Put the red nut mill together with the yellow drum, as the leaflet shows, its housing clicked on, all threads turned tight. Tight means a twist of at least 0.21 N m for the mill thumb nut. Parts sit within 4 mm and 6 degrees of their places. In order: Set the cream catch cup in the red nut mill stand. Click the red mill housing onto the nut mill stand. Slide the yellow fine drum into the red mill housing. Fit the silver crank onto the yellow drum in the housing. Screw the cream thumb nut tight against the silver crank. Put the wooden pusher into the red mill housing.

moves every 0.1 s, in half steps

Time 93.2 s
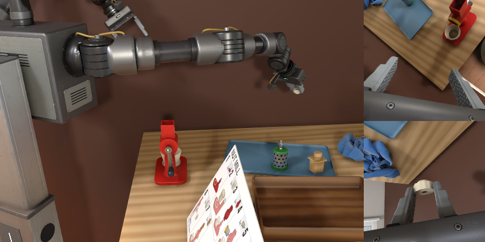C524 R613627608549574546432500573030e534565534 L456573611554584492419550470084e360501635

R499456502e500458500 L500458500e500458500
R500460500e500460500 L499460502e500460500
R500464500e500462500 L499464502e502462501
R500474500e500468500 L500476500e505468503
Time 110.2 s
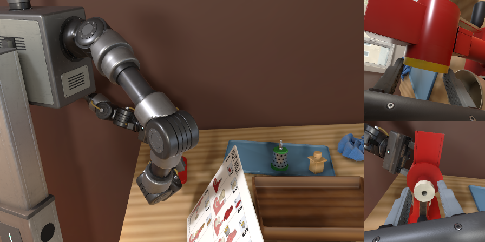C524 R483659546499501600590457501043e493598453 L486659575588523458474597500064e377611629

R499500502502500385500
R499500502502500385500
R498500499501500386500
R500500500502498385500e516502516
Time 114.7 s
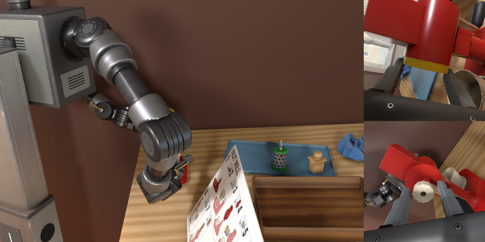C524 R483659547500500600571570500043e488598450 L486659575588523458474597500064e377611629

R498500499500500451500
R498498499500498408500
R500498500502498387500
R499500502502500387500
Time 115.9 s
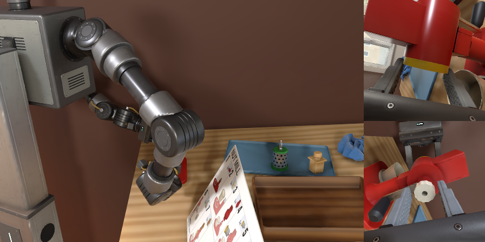C524 R483659547500500600504400500043e496599456 L486659575588523458474597500064e377611629

R500500500502500385500
R498500499501498386500
R498500499502498385500
R500500500501500389500
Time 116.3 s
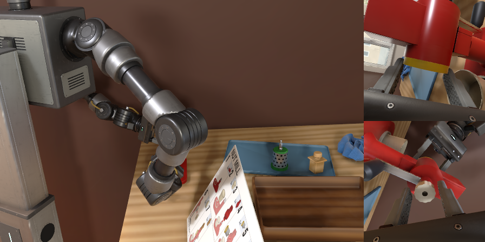C524 R483659547499501600426433500043e498599458 L486659575588523458474597500064e377611629

R499500502501500413500
R499498502501500438500
R500500500500500468500
R498500499
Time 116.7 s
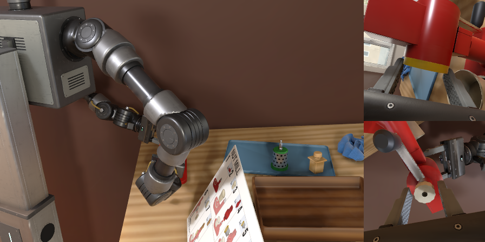C524 R483659547500501600403475500043e499599459 L486659575588523458474597500064e377611629

hold
hold
R500500500500500500478
hold
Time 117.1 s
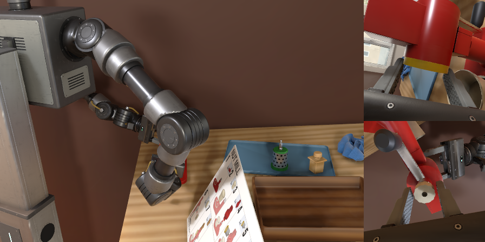C524 R483659547500501600403476500039e499599459 L486659575588523458474597500064e377611629

hold
hold
R498500499502500508500
R498500499500500549500e501502503
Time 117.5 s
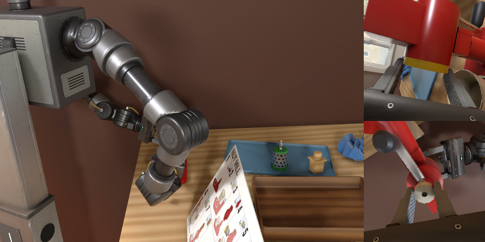C524 R483659547500501600405469500030e498599459 L486659575588524458474597500064e377611629

R500500500498500591500
R500500500499500611500
R500500500498500615500
R500500500498502615500
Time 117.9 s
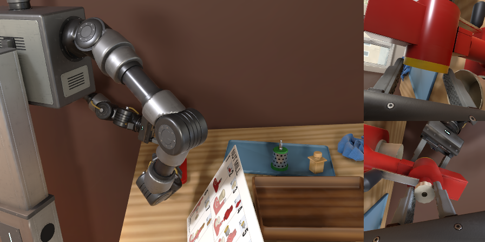C524 R483659547499500600459409500030e498599458 L486659575588523458474597500064e377611629

R501500498498502615500
R501502498497502614500
R501502498497502614500
R501502498497502614500
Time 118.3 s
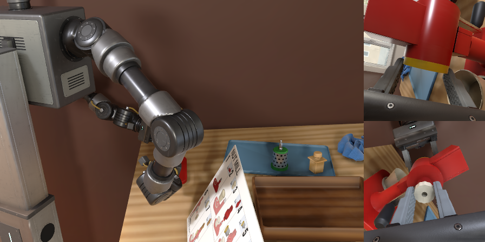C524 R483659547499500600542409500030e495599456 L486659575588523458474597500064e377611629

R501502498496502616500
R501502498496502616500
R500502500496502616500
R500504500497502614500e493498493
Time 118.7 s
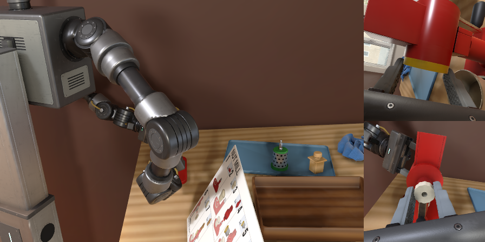C524 R483658547499500600597474501030e492598453 L486659575588523458474597500064e377611629

R500504500496502616500
R500504500497500614500
R500504500497500610500
R498504499496500590500
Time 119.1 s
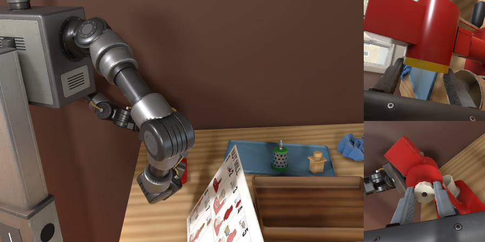C524 R483658547499500600584554501030e490598451 L486659575588524458474597500064e377611629

R498504499496500563500
R498504499497500532500
hold
hold
R498502499498500499513
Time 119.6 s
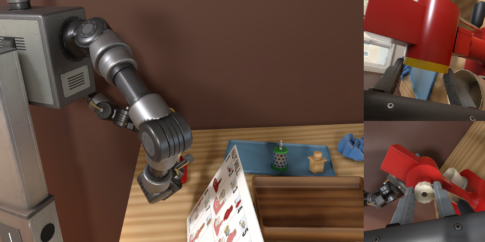C524 R483658547499500600572570501030e489598450 L486659575588524458474597500064e377611629

hold
hold
hold
R500500500498500492500
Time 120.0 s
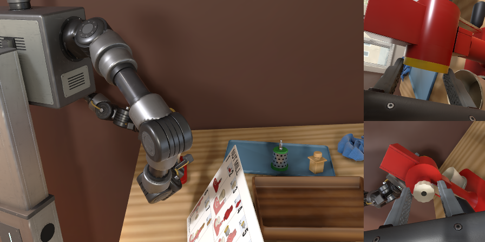C524 R483659547499500600572570500043e489598450 L486659575588523458474597500064e377611629

R500500500500500454500
R500500500501500411500
R500500500502500392500
R498500499501500389500
